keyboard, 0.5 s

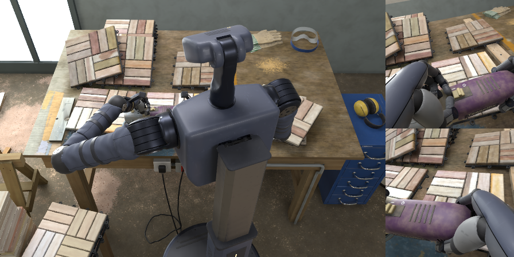R -78 1234 1161, -69 72 -8, 4 15 99, 38, tips 13 13 127, 19 74 126, 3 59 126, -12 58 122, -27 61 109. L -183 1187 1154, 50 86 8, 7 5 -100, 0, tips 18 -37 106, 19 -56 108, 6 -44 74, -10 -40 66, -21 -39 60. Base. Camera 1380, 0 75 66, 100 -1 0

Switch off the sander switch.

R> j1 x15 thumb -1 0 -1 index 0 0 -1 middle 0 -1 -1 L> d23 w2
